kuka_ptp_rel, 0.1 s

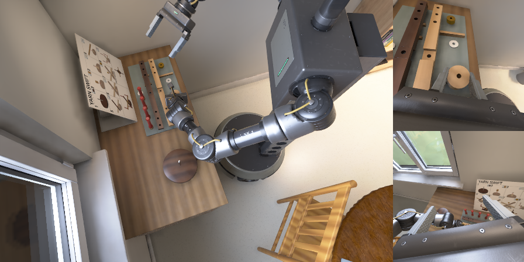R joints 115 22 -87 115 -56 -17 -39, 557 25 518, 58 58 -57, 71 -71 0, 110. L joints 55 15 -85 72 -33 -3 -131, 544 -63 41, 13 -72 -68, -98 -18 0, 44. Torso joints 794. Base. Camera 434 588 1142, -1 -37 -93, -100 -3 2

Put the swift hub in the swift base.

R: PTP_REL {A1 0.02, A2 -0.02, A3 0.00, A4 0.05, A5 -0.02, A6 -0.03, A7 0.06}
L: PTP_REL {A1 0.74, A2 0.80, A3 0.52, A4 2.40, A5 -0.98, A6 -1.08, A7 1.38}
L: GRIP(33.7)
